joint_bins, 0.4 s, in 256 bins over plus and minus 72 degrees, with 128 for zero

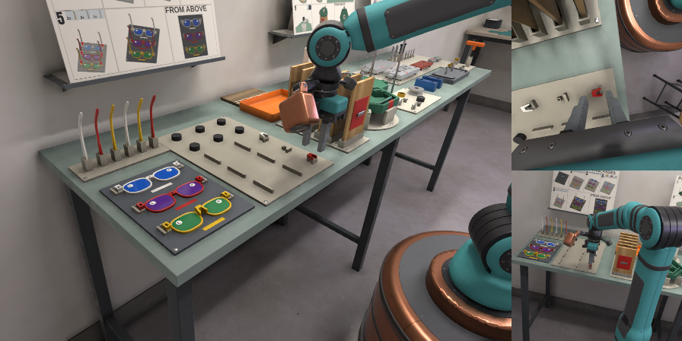R joints 11 -7 123 0 65 -60, 538 -93 816, 0 0 -100, -76 65 0, 33. Camera 669 657 1173, 0 -86 -51, -100 -4 6

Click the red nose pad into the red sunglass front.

128 128 130 128 125 127 76
